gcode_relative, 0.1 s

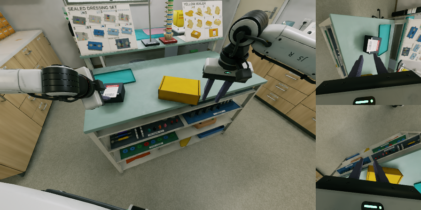R 545 -122 182, 17 -1 -99, 3 100 0, 40. L 490 334 170, 66 22 -71, 56 48 67, 40. Base. Camera 149 17 506, 68 15 -72, 21 -98 0

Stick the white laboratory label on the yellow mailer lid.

T2 G91 G1 X4.3 Y8.9 Z-6.3 A3.7 B-1.3 C-3.0 S40.0
